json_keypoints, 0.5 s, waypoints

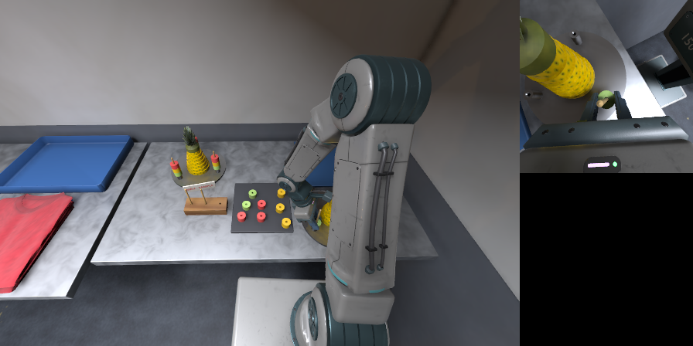R 364 -31 59, -17 -48 -86, -94 34 0, 28. Base. Camera 2 153 715, 67 3 -75, 4 -100 0
{"arm": {"points": [384.1, 26.0, 162.5, 386.5, -39.3, 59.1, 341.5, -23.1, 58.9]}, "base": [0.0, 0.0, 0.000]}

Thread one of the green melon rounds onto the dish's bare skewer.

{"arm": {"points": [384.4, 27.4, 164.3, 394.1, -40.5, 60.9, 334.9, -19.5, 60.7]}, "base": [0.3, 0.0, 0.001]}
